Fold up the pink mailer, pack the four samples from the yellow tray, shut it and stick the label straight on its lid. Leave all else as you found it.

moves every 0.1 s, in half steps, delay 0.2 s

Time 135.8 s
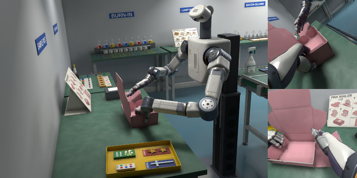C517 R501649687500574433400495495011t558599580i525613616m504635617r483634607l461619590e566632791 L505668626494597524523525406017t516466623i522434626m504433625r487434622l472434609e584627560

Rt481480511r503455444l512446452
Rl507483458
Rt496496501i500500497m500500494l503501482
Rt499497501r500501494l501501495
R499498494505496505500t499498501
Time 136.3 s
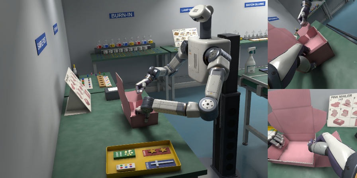C517 R501649687500574433400495495000t536568602i521542564m505540565r490536564l478537557e566632791 L505668626494597524523525406017t516466623i522434626m504433625r487434622l472434609e584627560

R504494482513488515500t499498500r500501497
R506490473520480522500t500499500r500501499 Lt499494498i499509497
R508490469522476525500t499500500
R508490471521476527500t499500500
R508490471521476527500
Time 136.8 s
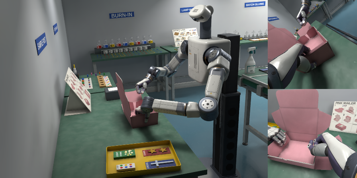C517 R502648684497580440402485485000t535565602i521542564m505540564r490538559l478537555e564633790 L505668626494597524523525406017t515466623i521434625m504433625r487434621l472434609e584627560

R508490471521478527500
R508490469522478525500
R508490469522476525500
R510490469522476525500
R510490471521476527500e467492483
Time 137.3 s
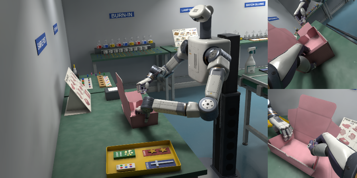C517 R504646677489588454412470463000t535565602i521542564m505540564r490538559l478537555e557633786 L505668626494597524523525406017t515466623i521434625m504434624r487434621l472435609e584627560

R510492471521478527500e467492481
R508492471521476527500
R508492469522476525500
R510492471522476525500
R510492471522478525500
